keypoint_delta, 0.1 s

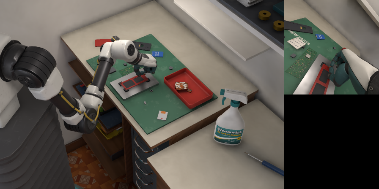R 2 1237 1279, 0 100 0, 84 0 54, 0, tips 17 36 106, 19 53 108, 6 45 63, -10 42 56, -22 41 51. Base. Camera 2172, -1 73 68, 100 1 0

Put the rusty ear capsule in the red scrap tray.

R518499498499499502500499501t501504498i501495497m500500500r500502499l500500500 B500500500
